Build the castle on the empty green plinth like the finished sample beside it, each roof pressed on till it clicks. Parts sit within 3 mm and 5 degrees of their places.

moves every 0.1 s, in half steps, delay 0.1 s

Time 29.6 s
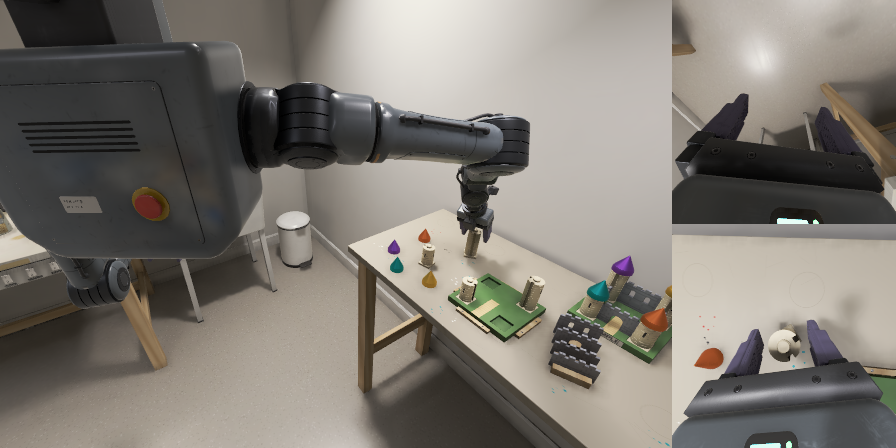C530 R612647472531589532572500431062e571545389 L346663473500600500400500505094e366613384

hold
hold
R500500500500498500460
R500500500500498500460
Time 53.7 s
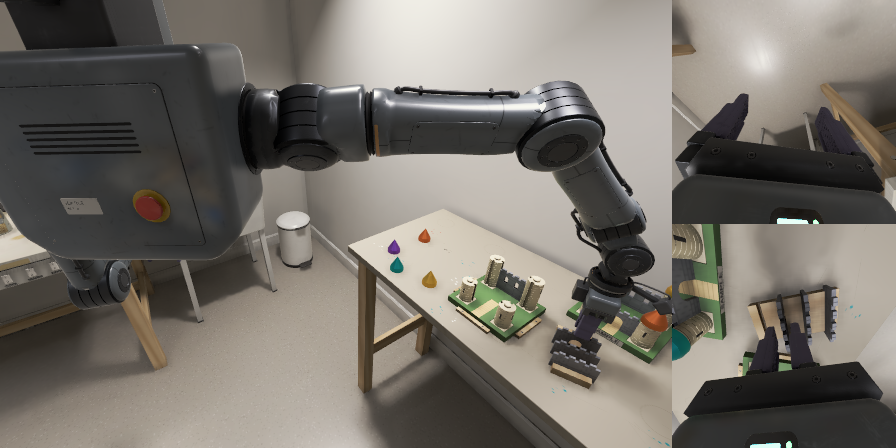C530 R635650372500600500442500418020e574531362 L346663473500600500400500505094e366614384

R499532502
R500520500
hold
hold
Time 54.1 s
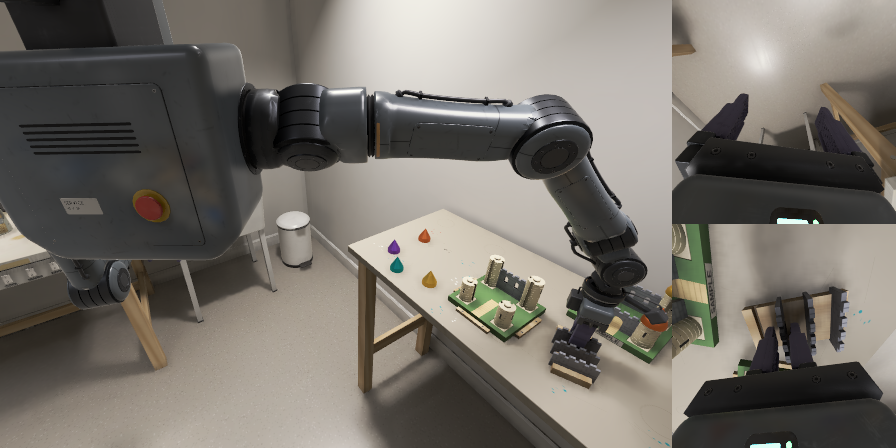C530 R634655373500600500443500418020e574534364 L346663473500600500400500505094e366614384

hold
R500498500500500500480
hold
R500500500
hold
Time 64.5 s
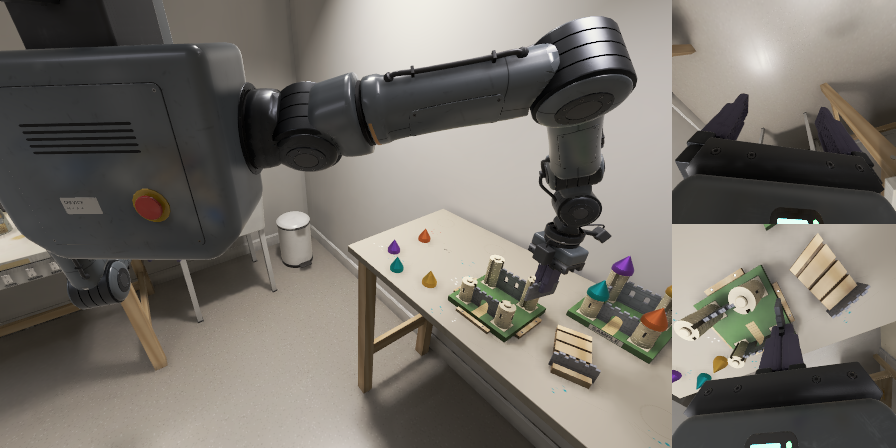C530 R616629392500600500535500406005e571512353 L346663473500600500400500505094e366614384

R481494536500470500500
R488508527502476501500
R492512516500484503500
hold
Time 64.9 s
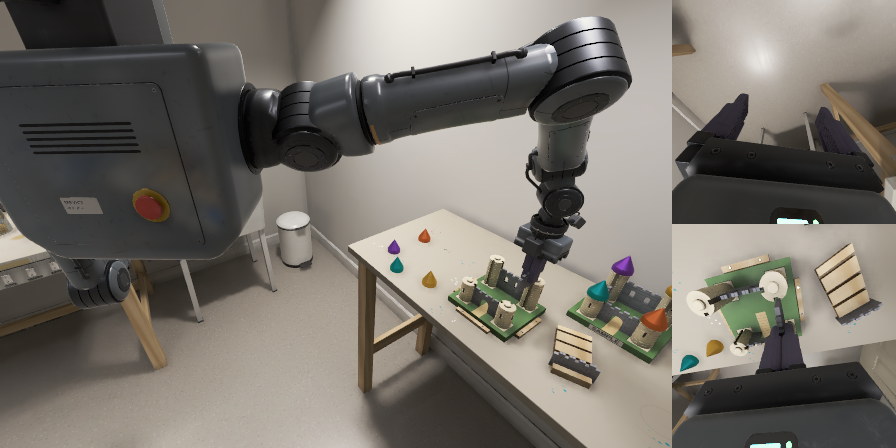C530 R613629397499600500552501414005e572512355 L346663473500600500400500505094e366614384

hold
hold
R501502498
R501508498500500497500
R500510500
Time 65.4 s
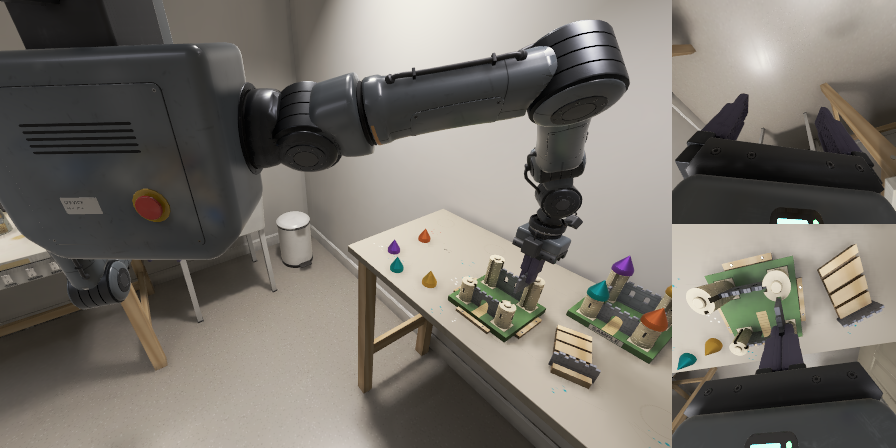C530 R613630398499600500552500415005e572513356 L346663473500600500400500505094e366614384

R500510500500500500500
R500508500
R500504500
hold
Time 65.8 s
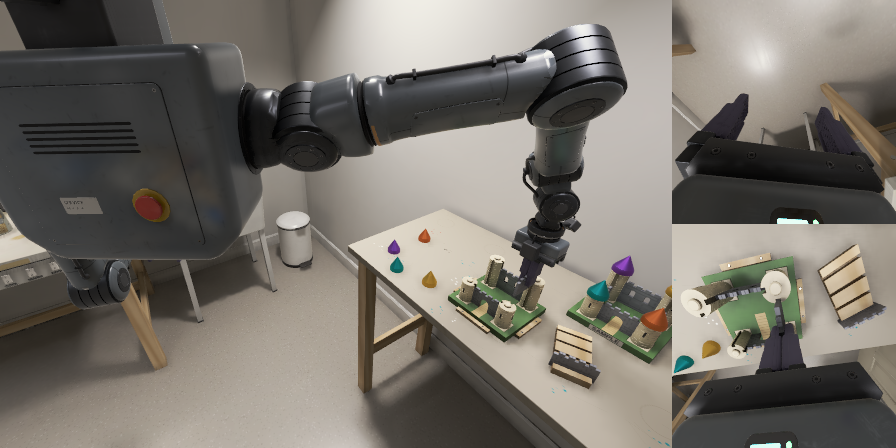C530 R612632398499600499553500415005e572514357 L346663473500600500400500505094e366614384

hold
R500512500
R500524500
R500526500
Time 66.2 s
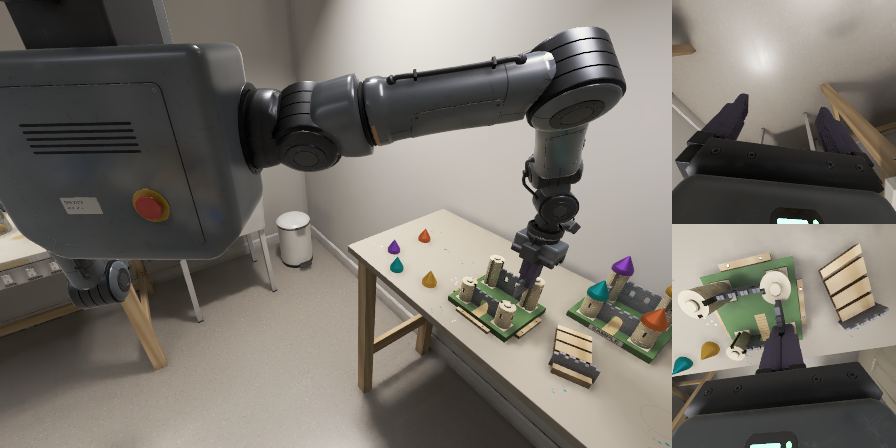C530 R613635398499600499553500415005e573515358 L346663473500600500400500505094e366614384

R500522500
R501518498
R500518500
R500528500
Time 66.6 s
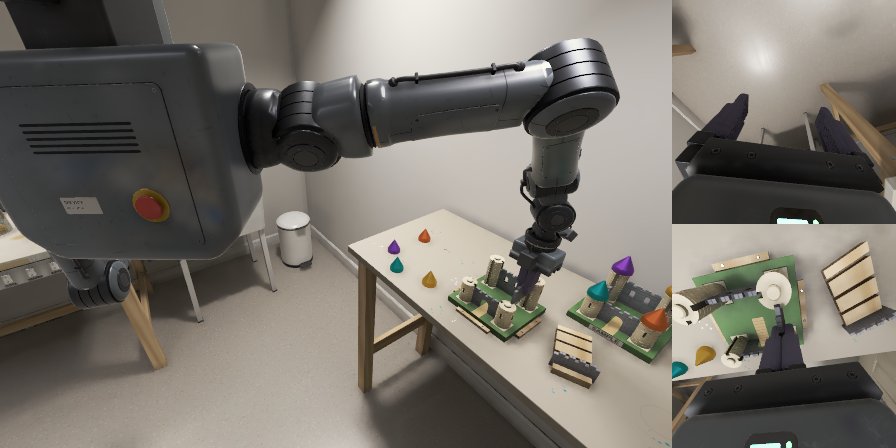C530 R613639397499600500553500415005e573518359 L346663473500600500400500505094e366614384

R500540500
R500548500
R500552500
R500542500
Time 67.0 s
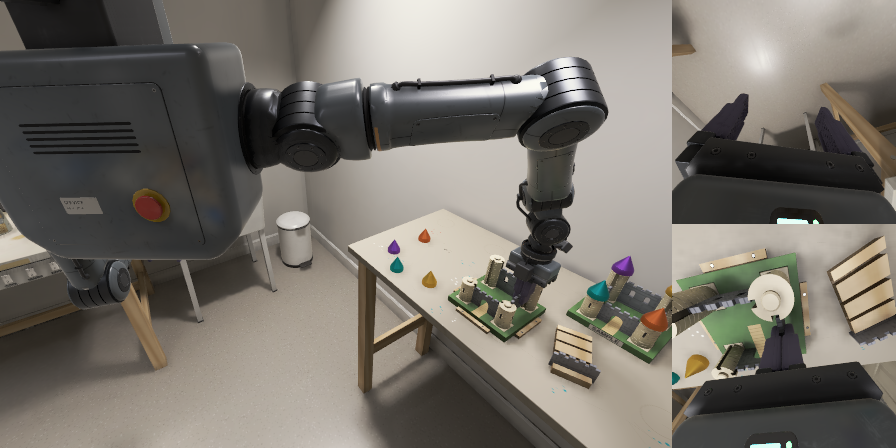C530 R613650398499600499553500415005e574525363 L346663473500600500400500505094e366614384

R500526500
R502512501
hold
hold
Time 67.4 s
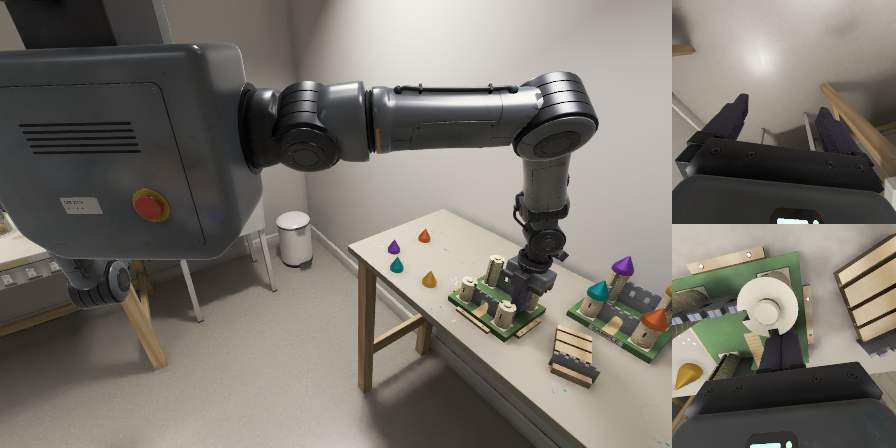C530 R613653398500600500553500415005e574527365 L346663473500600500400500505094e366614384

R498500499500500500515
hold
hold
hold
hold
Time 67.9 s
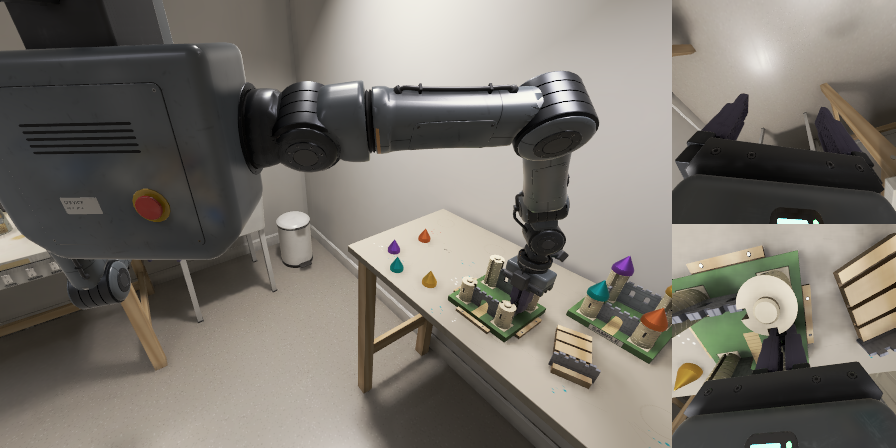C530 R613653398500600500553500415020e574527364 L346663473500600500400500505094e366614384

hold
R500496500
R500478500
R501456498500502500500
R504450493500512500500
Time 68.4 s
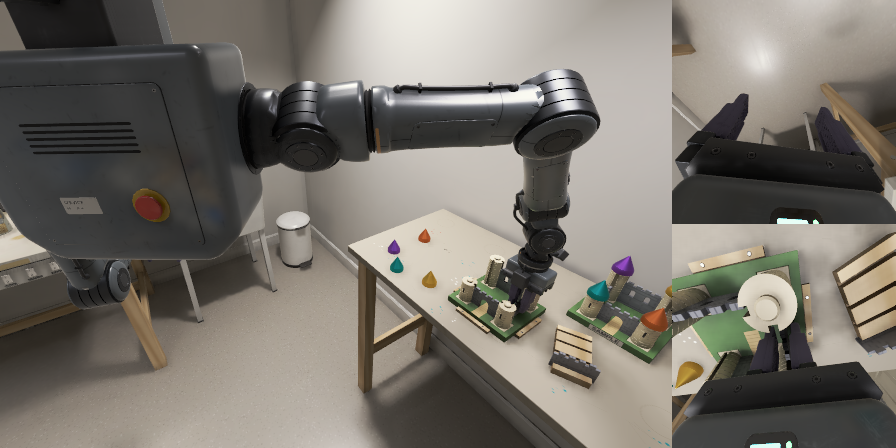C530 R612650398500600500552500415020e574523362 L346663473500600500400500505094e366614384

R506456484500524500500
R509472471500532500500e495480475
R511484459500534500500
R513494453500534500500
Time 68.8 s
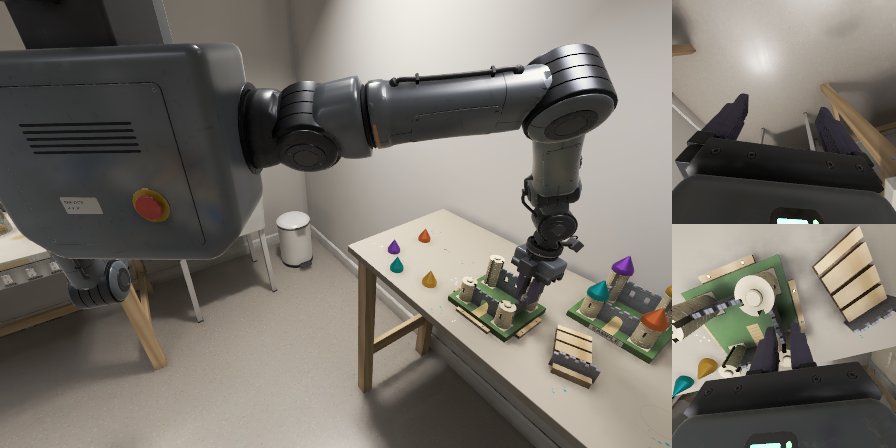C530 R614642393500600500535500406020e573518357 L346663473500600500400500505094e366614384

R514500452499536502500
R514502452500536500500
R514504452500536500500
R513506453500536500500
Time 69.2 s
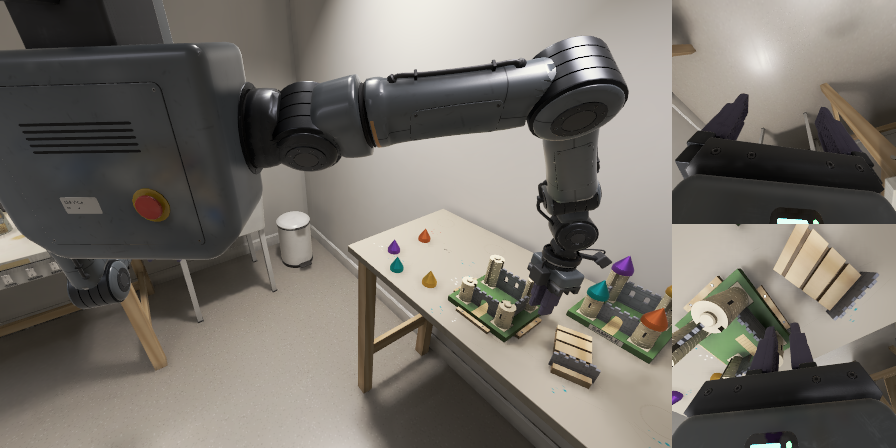C530 R617642382500600500509500400020e572516354 L346663473500600500400500505094e366614384

R513506453500536500500
R513506453500536500500
R513506453500536500500
R513506453500536500500
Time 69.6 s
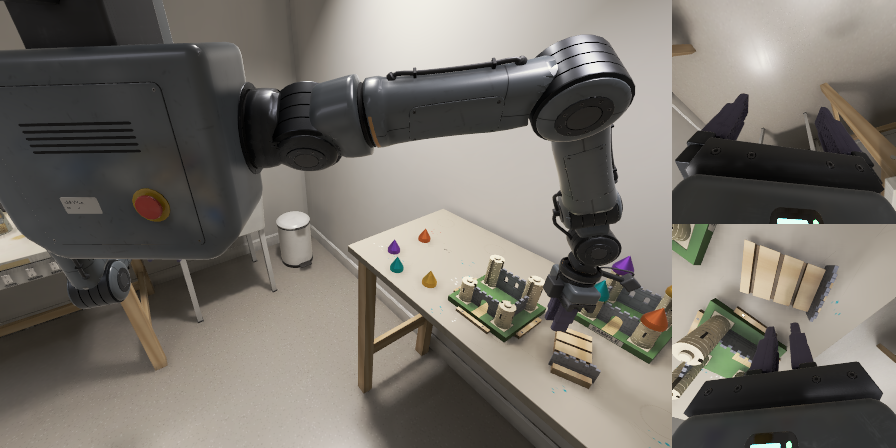C530 R620643372499600500481500402020e572517352 L346663473500600500400500505094e366614384

R514506452500536500500
R513508453500534500500
R513510456498534499500
R510518469500530500500
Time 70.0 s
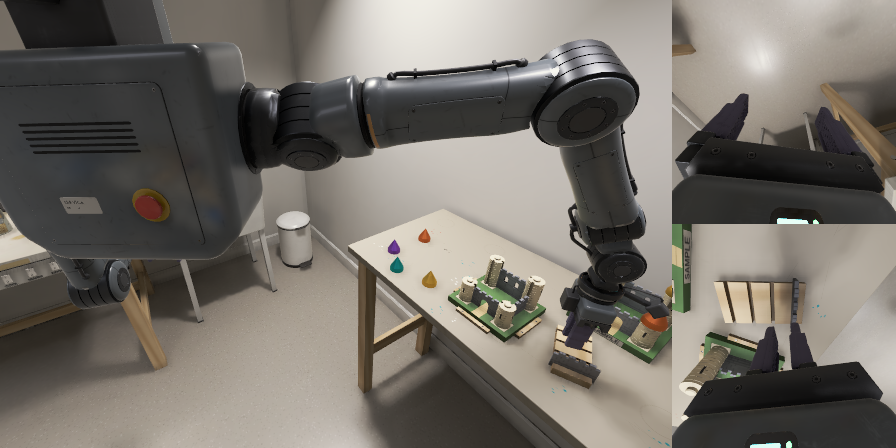C530 R623645361499600500455500411020e572518350 L346663473500600500400500505094e366614384

R505522481500522500500
R502516491500512500500
hold
hold
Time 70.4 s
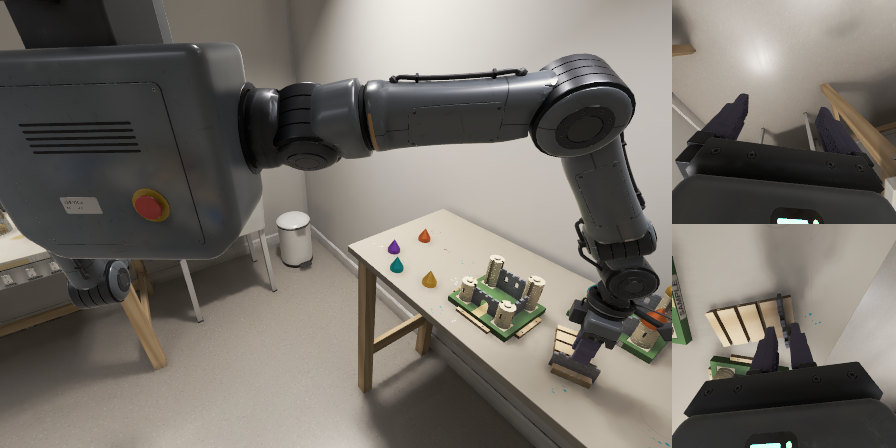C530 R624648358499600500443500418020e572521351 L346663473500600500400500505094e366614384

hold
R500518500
R500536500
R499538502
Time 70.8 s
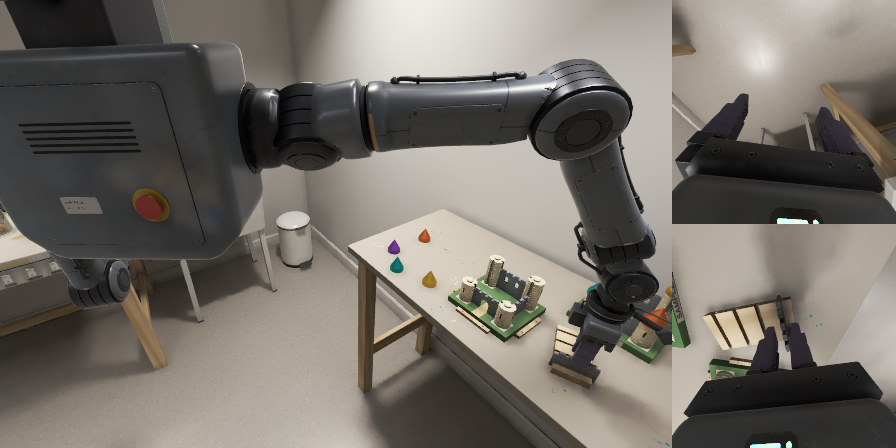C530 R624652358499600500443499418020e573524353 L346663473500600500400500505094e366614384

R499532502
R500518500
hold
hold
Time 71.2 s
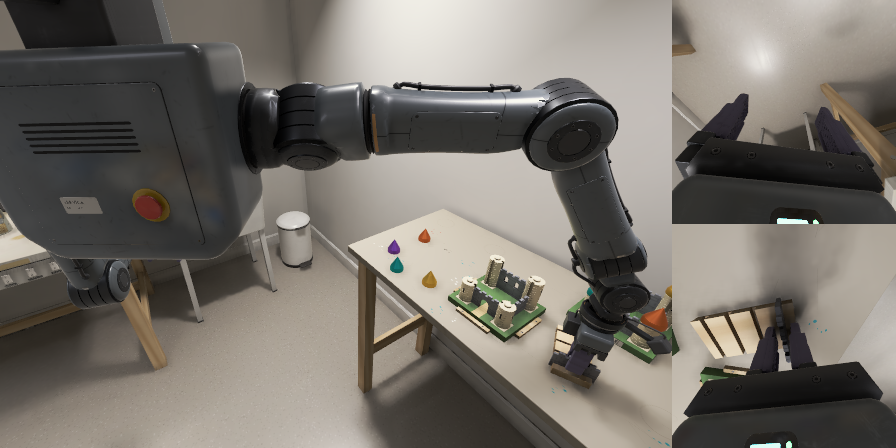C530 R624656358499600500443499418020e573527356 L346663473500600500400500505094e366614384

hold
R500500500500500500480
hold
hold
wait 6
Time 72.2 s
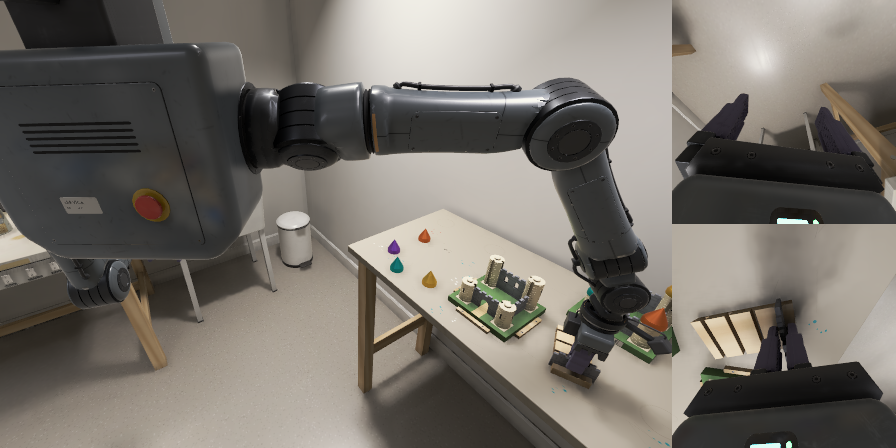C530 R624656358499600500443500418006e573527356 L346663473500600500400500505094e366614384

hold
R500496500
R500478500500498500500
R499456502500494500500e491468467
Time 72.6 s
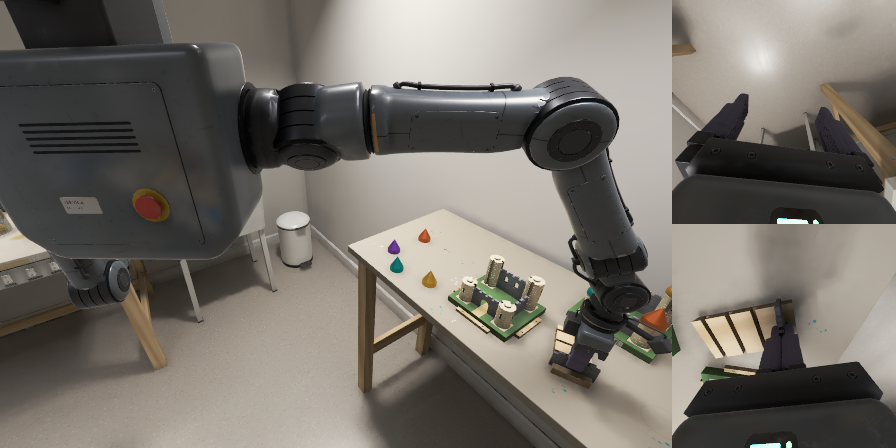C530 R624654358499600500443500418005e573525354 L346663473500600500400500505094e366614384

R493442518500482500500
R486440535500472500500
R479446553500466500500
R475456565502464501500
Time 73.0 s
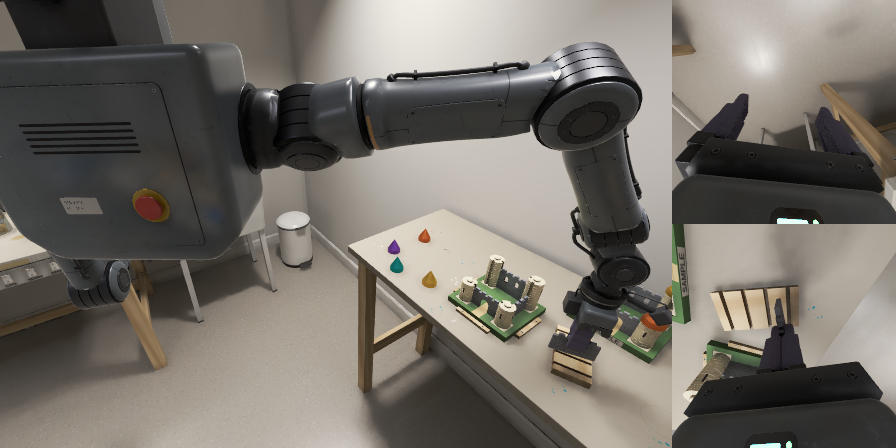C530 R621642365500600500460500408005e571516349 L346663473500600500400500505094e366614384

R471466572500464503500
R468470575500464500500
R470474577500464500500
R470478577500464500500
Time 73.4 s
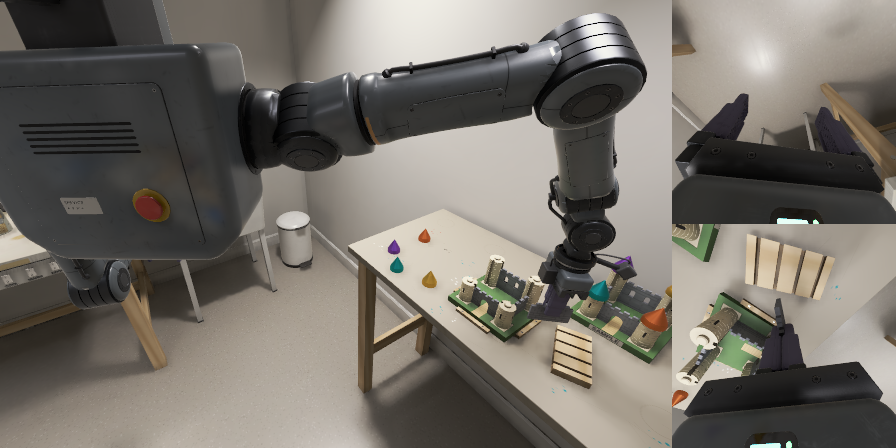C530 R615635381500600500487500401005e570511350 L346663473500600500400500505094e366614384

R469480578499462502500
R468478575499464502500
R468478575502464501500
R470478577502464501500
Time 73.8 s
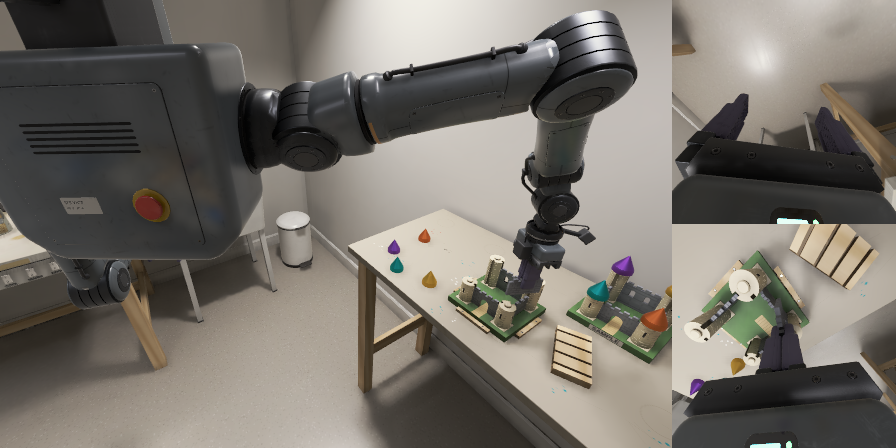C530 R608630398499600500515500401005e571511354 L346663473500600500400500505094e366614384

R470480577500464500500e507520519
R469482578500464500500
R468490575500466500500
R473502566500468500500
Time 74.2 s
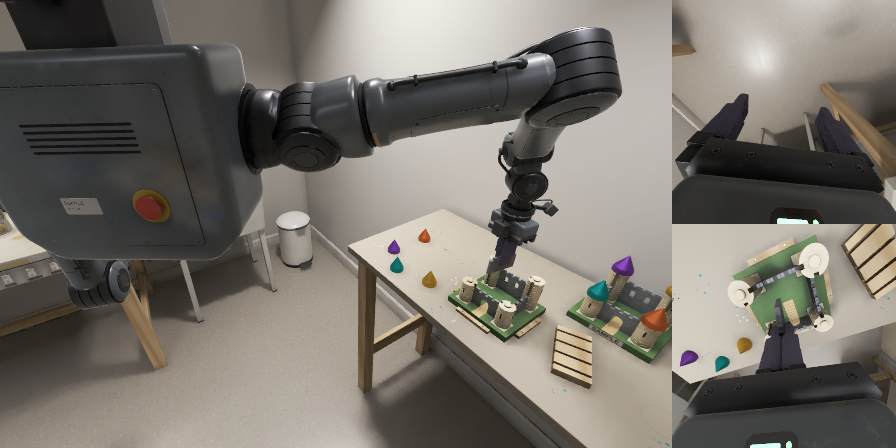C530 R601626415499600499541500409005e573516360 L346663473500600500400500505094e366614384

R483516543500476500500
R492524522500484500500
R498518509
hold
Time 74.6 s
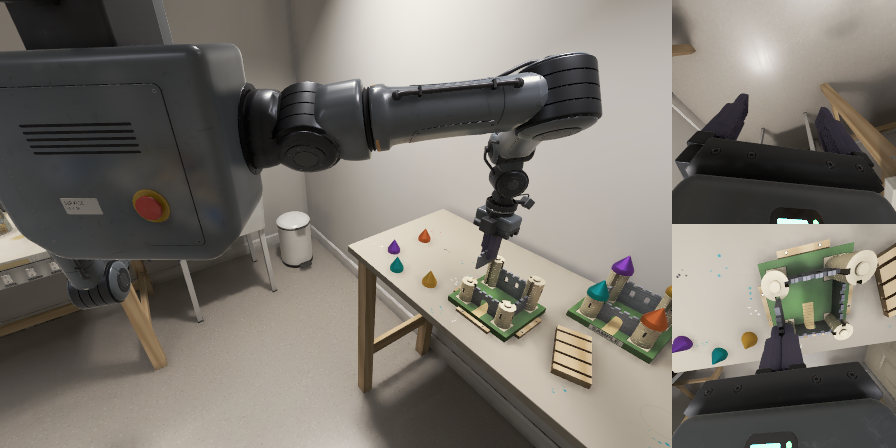C530 R598630421499600499553500415005e574521364 L346663473500600500400500505094e366614384

hold
hold
R501502498
R501506498
R500510500
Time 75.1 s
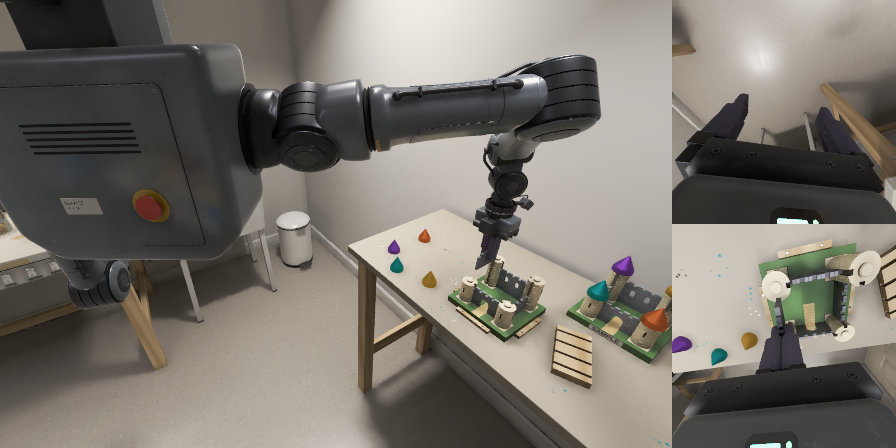C530 R598630421499600499553500415005e574521364 L346663473500600500400500505094e366614384

R500512500
R500508500
hold
hold
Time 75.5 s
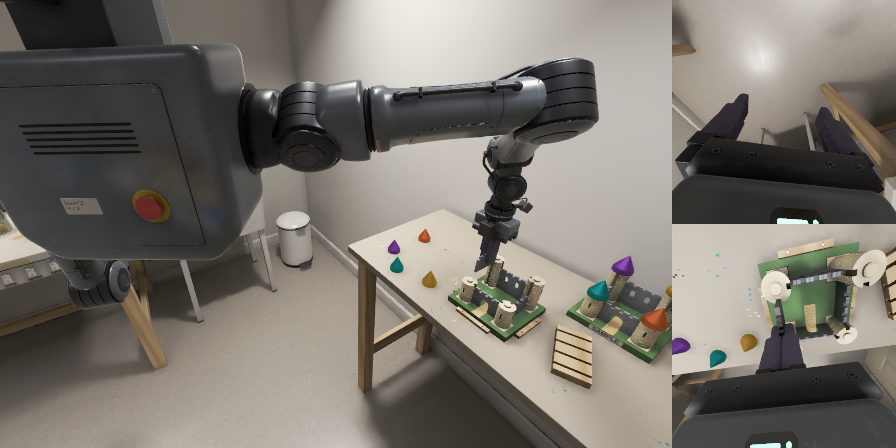C530 R598632421499600499553500415005e574522365 L346663473500600500400500505094e366614384

R500514497
R500526497
R500526500
R502520501
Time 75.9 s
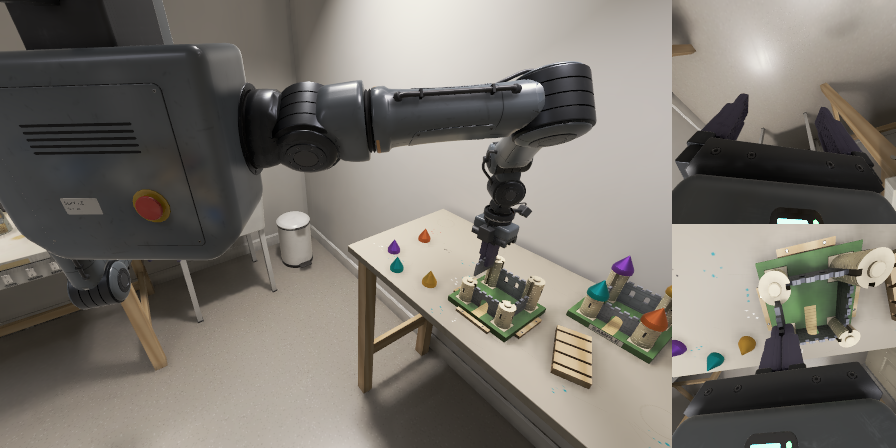C530 R598636421499600499553500415005e574524366 L346663473500600500400500505094e366614384

R500518500
R500518500
R500528500
R500540500
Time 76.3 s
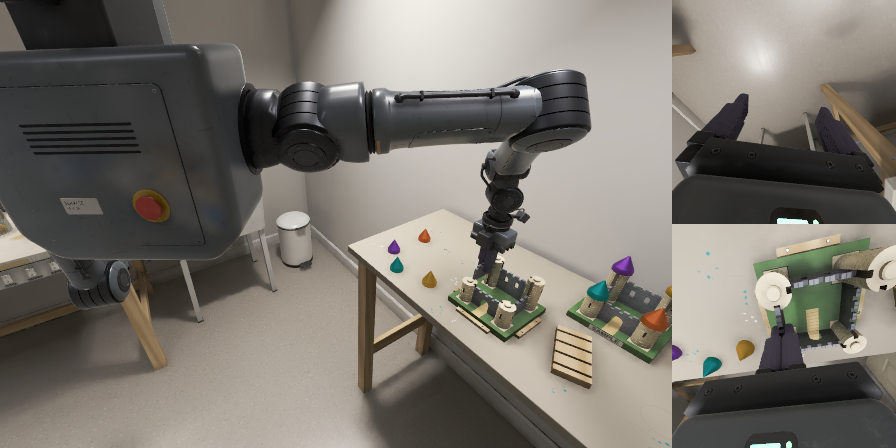C530 R598641421499600499553500415005e575527367 L346663473500600500400500505094e366614384

R500550500
R500552500
R500540500
R500526500
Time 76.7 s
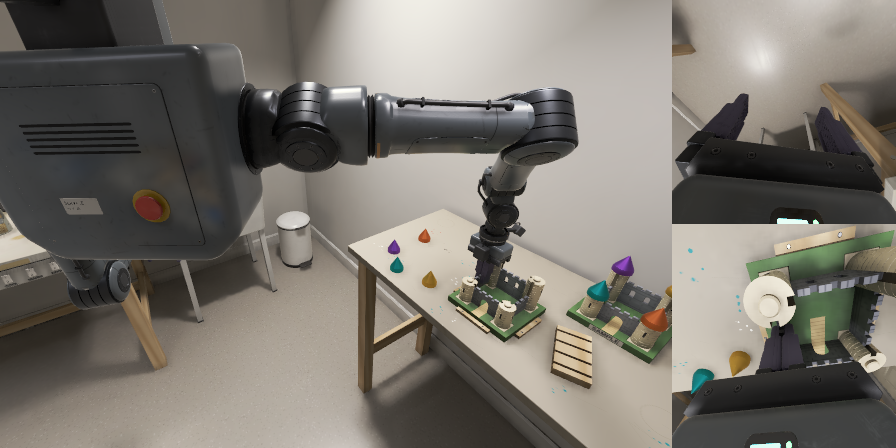C530 R598652421499600499553500415005e575533371 L346663473500600500400500505094e366614384

R500512500
hold
hold
R500500500500500500515
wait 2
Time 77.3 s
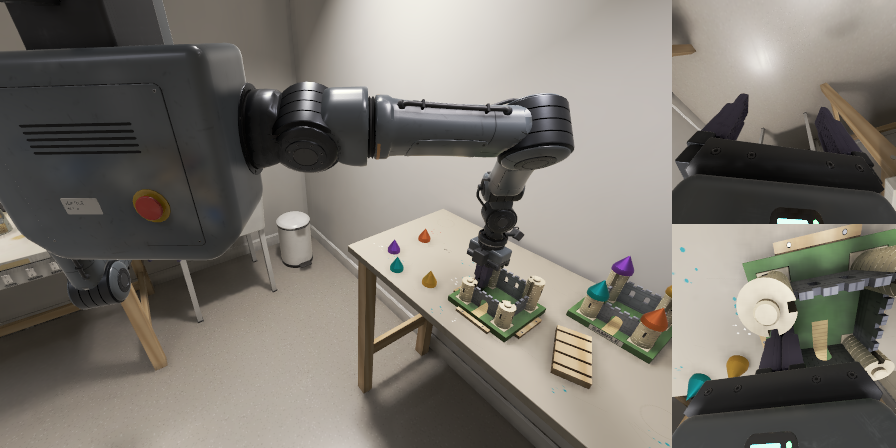C530 R598653421499600499553500415005e574534371 L346663473500600500400500505094e366614384

hold
hold
hold
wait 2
R500476500500500500540
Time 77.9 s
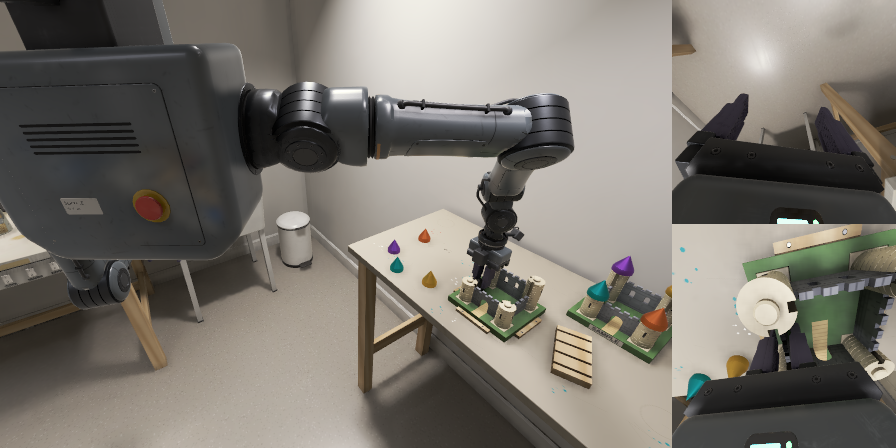C530 R598653421499600499553500415020e574534371 L346663473500600500400500505094e366614384

R497452503500500500540
R488444508500500500540
R470452517500500500537
R443470534
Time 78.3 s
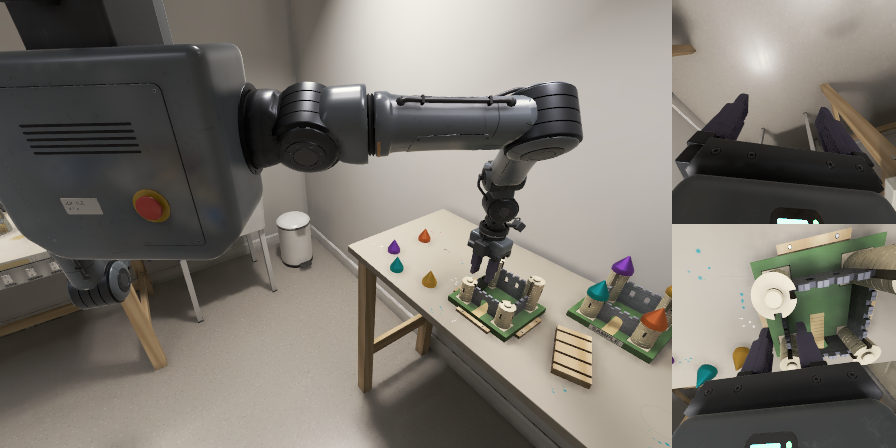C530 R596644422500600499553500415049e575528368 L346663473500600500400500505094e366614384

R421486548
R408498554
R409502557
R409506557
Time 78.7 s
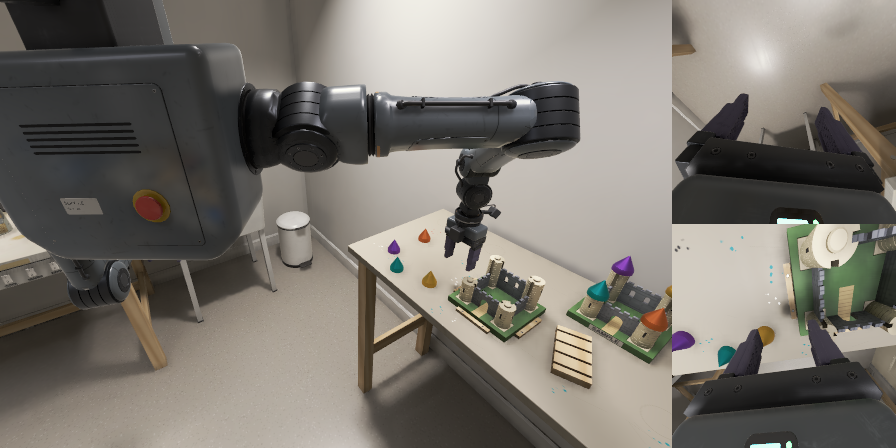C530 R581641431500600500553500415064e575530370 L346663473500600500400500505094e366614384

R407506555
R407506555
R408508554e486550554
R417516550e484548554
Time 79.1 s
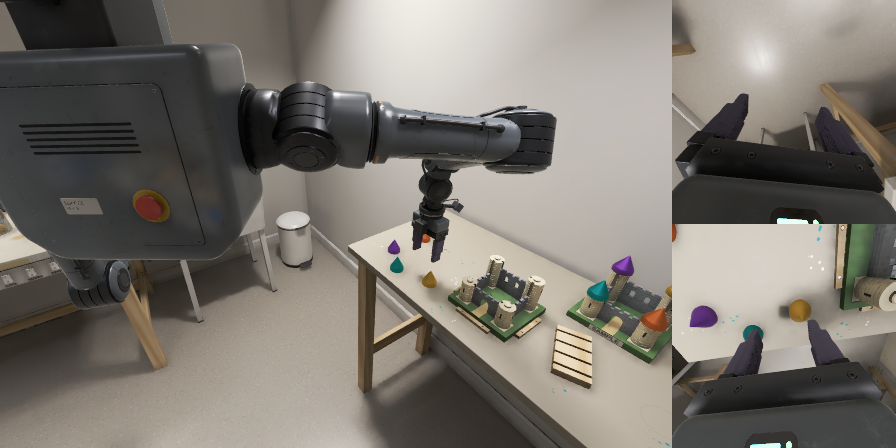C530 R558642445500600500553500415064e572544382 L346663473500600500400500505094e366614384

R430526543e481546551
R454532527
R480530512
R496520502
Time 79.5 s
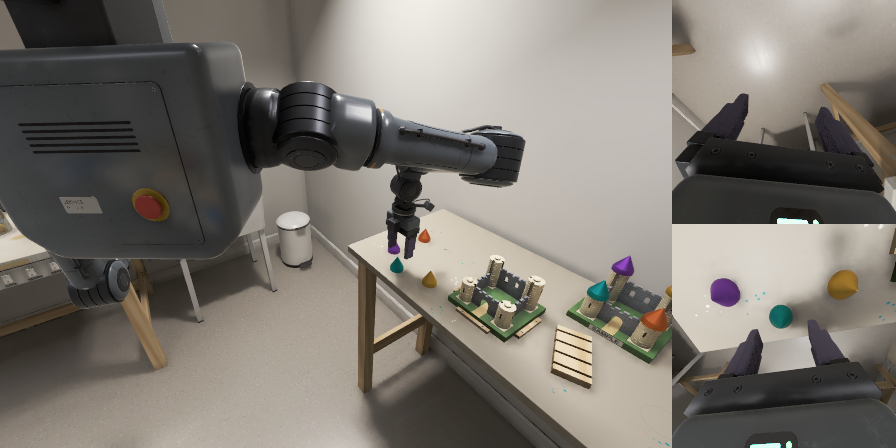C530 R545648453499600499553500415064e569552390 L346663473500600500400500505094e366614384

hold
hold
hold
R500518500
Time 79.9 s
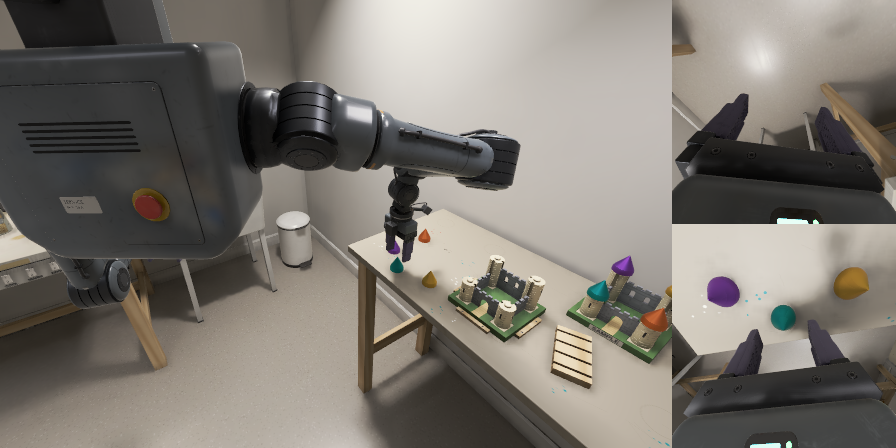C530 R545649453500600499553500415064e569552390 L346663473500600500400500505094e366614384

R499536502
R499548502
R500552500501500498500
R501544498
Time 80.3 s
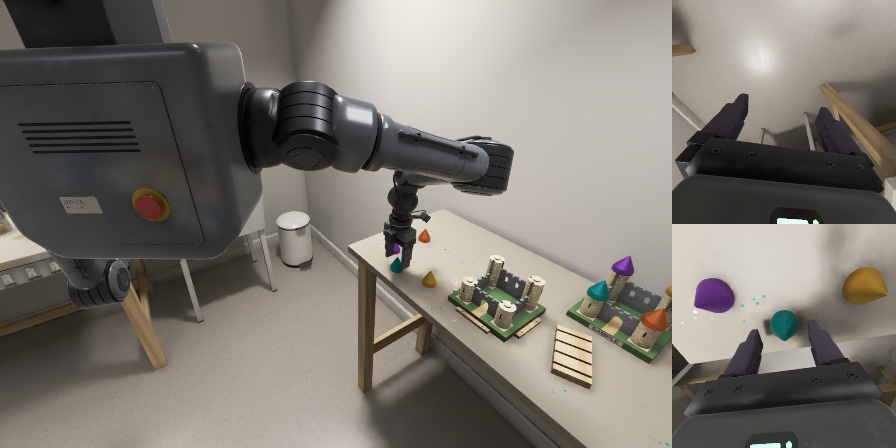C530 R545659453500600500553500415064e567557392 L346663473500600500400500505094e366614384

R501532498
R500516500
hold
R500500500
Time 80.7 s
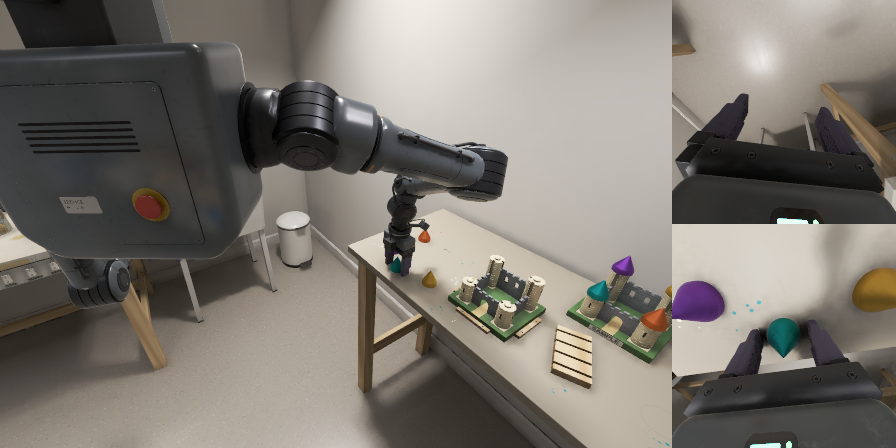C530 R545663453500600500553500415064e566559392 L346663473500600500400500505094e366614384

hold
R500500500500500500460
R500500500500500500460
R500500500500500500460
hold
R499500502500500500460
R500500500500500500460
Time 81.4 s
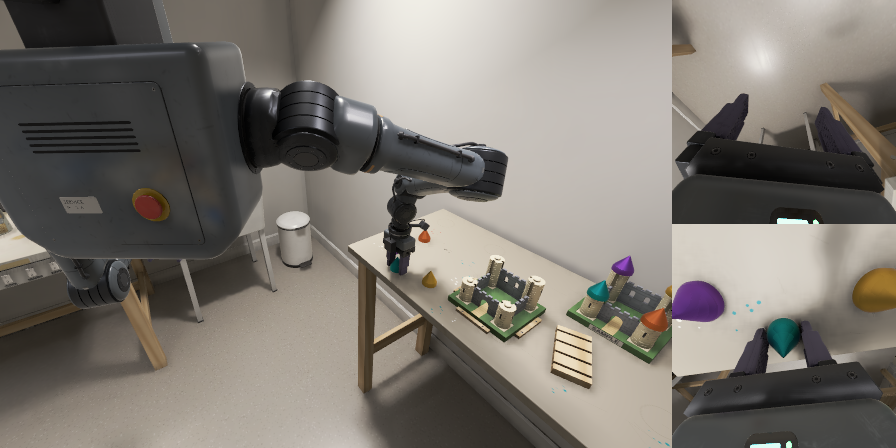C530 R545663453500600500553500415043e566559392 L346663473500600500400500505094e366614384

R500500500500500500490
R500500500500500500490
R500496500500500500490
R503478497
R508460494
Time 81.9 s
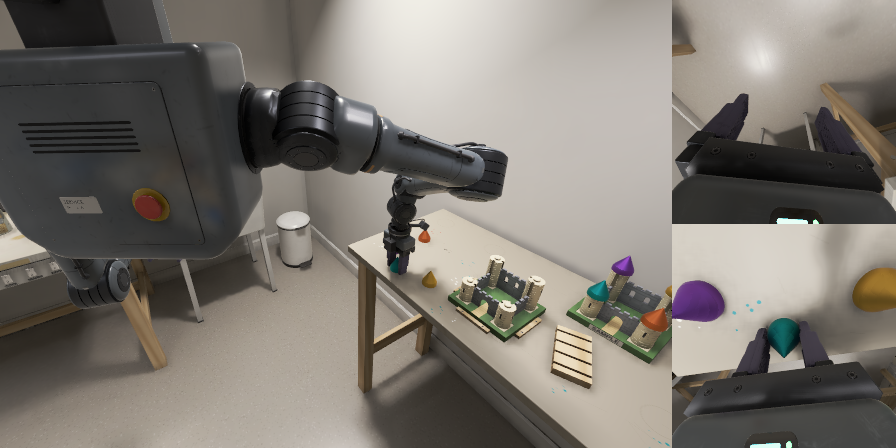C530 R545663453500600500553500415043e567558391 L346663473500600500400500505094e366614384

R524448481
R539444465
R552448450
R560454441
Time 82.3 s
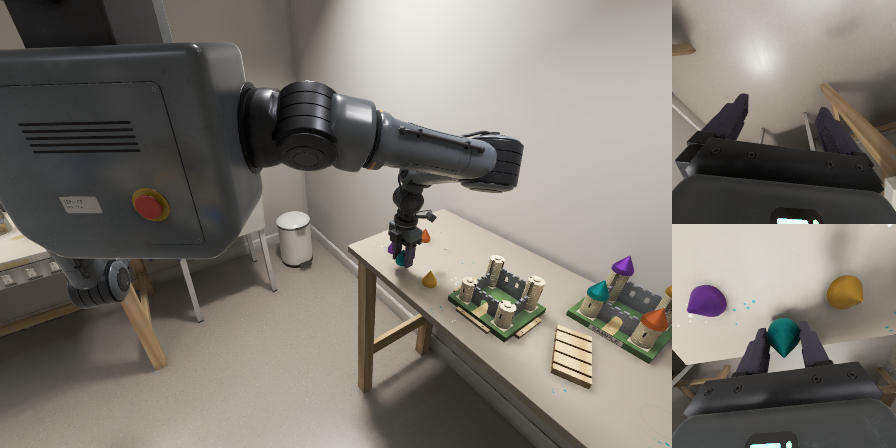C530 R551651447500600500553500415043e572547383 L346663473500600500400500505094e366614384

R565462437
R568468437
R568472434
R568472434
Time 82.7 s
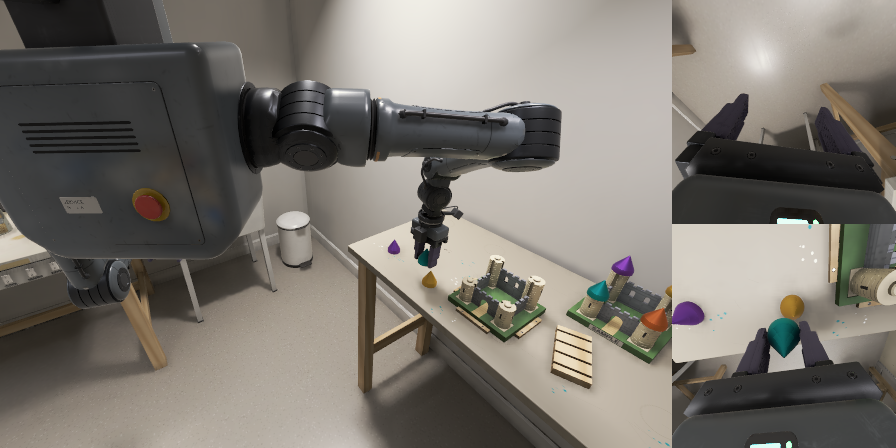C530 R566643433500600500553500415043e575531371 L346663473500600500400500505094e366614384

R569472435
R567476439
R559488445
R550502453
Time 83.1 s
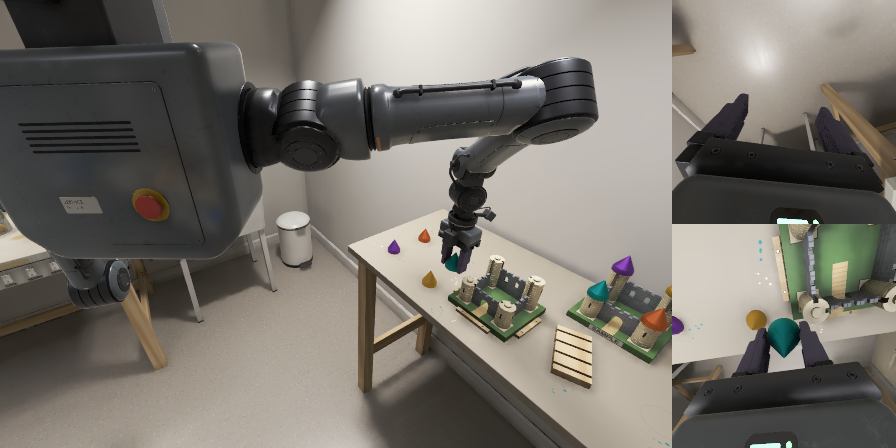C530 R581638419500600500553500415043e574519363 L346663473500600500400500505094e366614384

R530516470
R513522487
R504516495
hold
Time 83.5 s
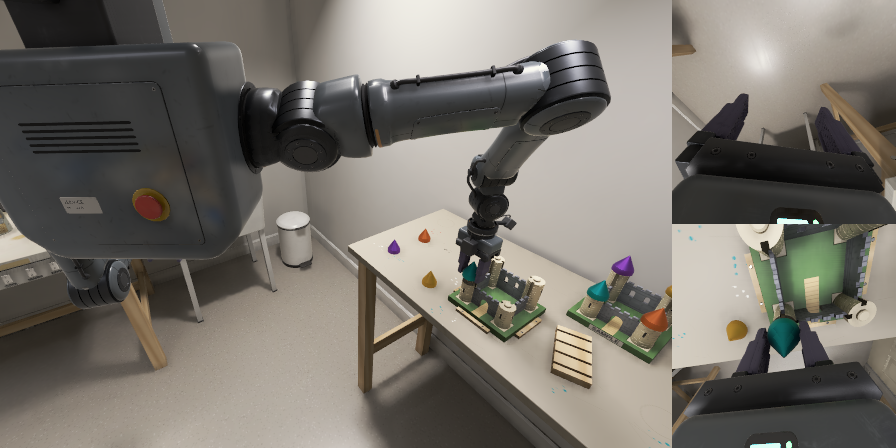C530 R586641414500600500553500415043e574518363 L346663473500600500400500505094e366614384

hold
hold
R500504500
R500510500
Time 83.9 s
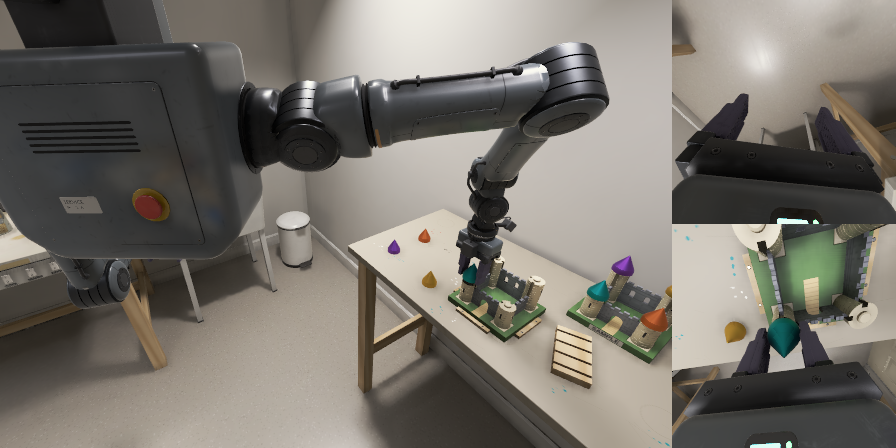C530 R587641414500600500553500415043e574518363 L346663473500600500400500505094e366614384

R500512500
R500510500
R500512500
R500514500
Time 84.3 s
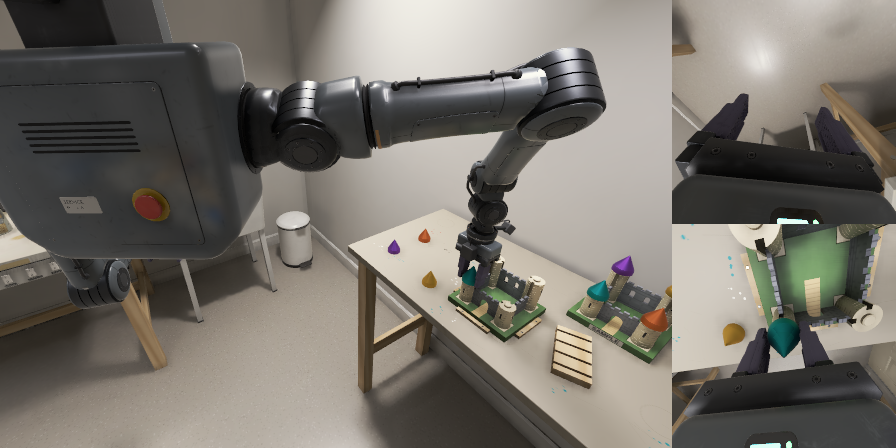C530 R587644414500600500553500415043e574520364 L346663473500600500400500505094e366614384

R500518500
R498522499
R498522499500502500500
hold
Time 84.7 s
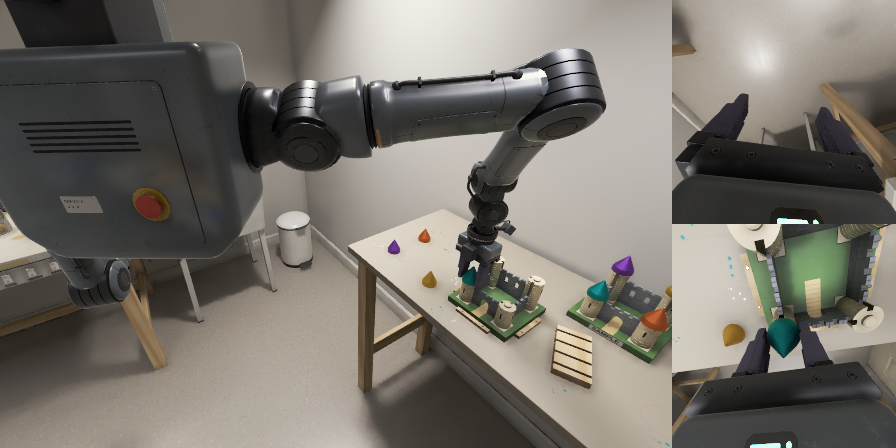C530 R587644414499600500553500415043e574520364 L346663473500600500400500505094e366614384

R498512499
R498504499
hold
hold
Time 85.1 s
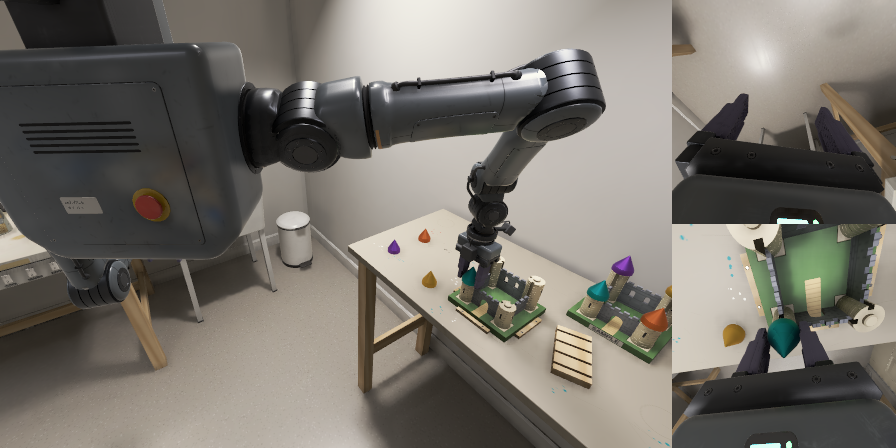C530 R587644414500600500552500415043e574520364 L346663473500600500400500505094e366614384

R500502500
hold
R500504500500500500521
hold
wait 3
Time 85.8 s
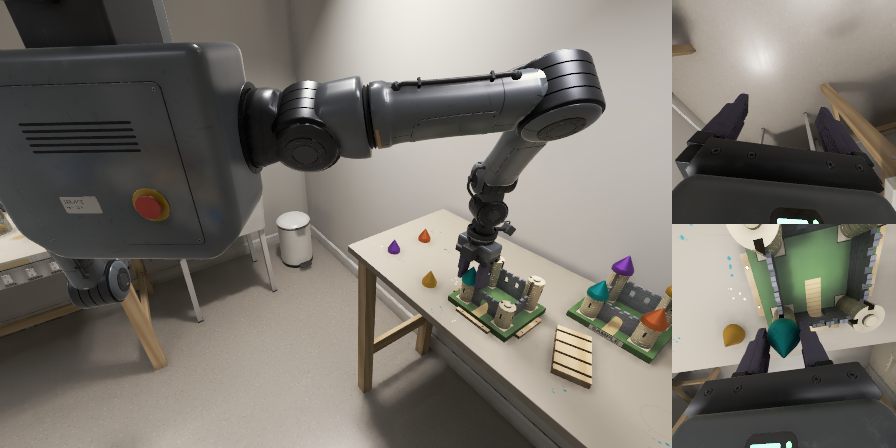C530 R587644414500600500552500415044e574520364 L346663473500600500400500505094e366614384

hold
hold
R500498500
R500494500
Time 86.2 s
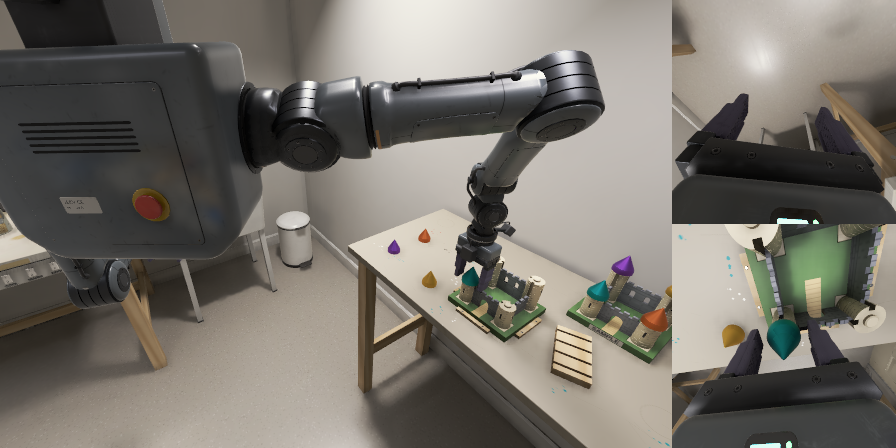C530 R587644414500600500552500415064e574520364 L346663473500600500400500505094e366614384

R500474500e497490487
R500452500
R500436500
R496434505
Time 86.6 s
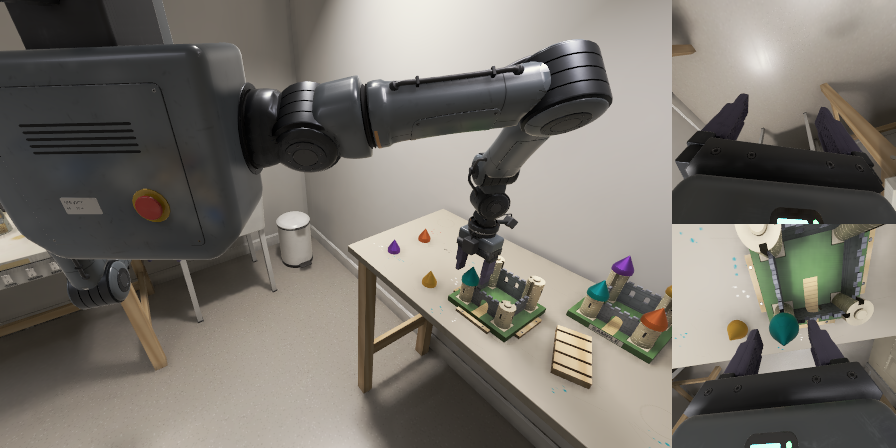C530 R587635414500600500552500415064e573515360 L346663473500600500400500505094e366614384

R484452526
R470476548
R457500571
R449516583
